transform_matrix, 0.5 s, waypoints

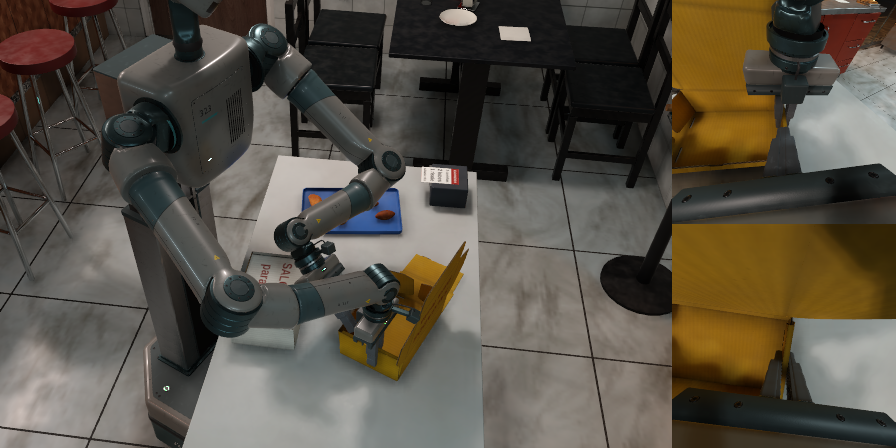R 626 -126 44, 0 0 -100, 0 -100 0, 9. L 558 -118 110, 72 -14 -68, 0 -98 21, 0. Base. Camera 1052 -1014 1371, -38 63 -67, 85 52 0
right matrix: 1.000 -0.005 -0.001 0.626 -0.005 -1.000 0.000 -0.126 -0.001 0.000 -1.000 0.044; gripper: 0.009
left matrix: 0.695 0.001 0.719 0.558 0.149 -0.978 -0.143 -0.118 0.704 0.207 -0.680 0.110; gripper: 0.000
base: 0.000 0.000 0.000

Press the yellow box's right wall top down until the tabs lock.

right matrix: 1.000 -0.004 0.000 0.626 -0.004 -1.000 0.003 -0.126 0.000 -0.003 -1.000 0.024; gripper: 0.000
left matrix: 0.696 -0.002 0.718 0.558 0.147 -0.978 -0.146 -0.113 0.703 0.207 -0.681 0.090
base: 0.000 0.000 0.001
